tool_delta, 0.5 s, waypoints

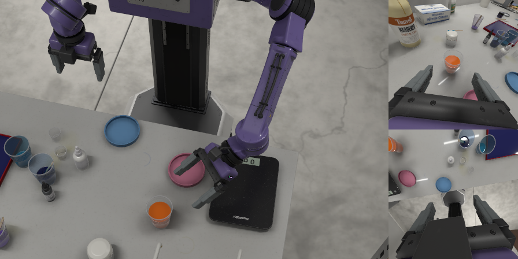R -275 1059 856, 0 100 0, -97 0 23, 94. L -7 1240 627, -73 57 -37, -45 0 89, 94. Camera 1359, 0 84 54, 100 -1 0

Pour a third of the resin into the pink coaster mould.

R500500500 L479496558500500500479
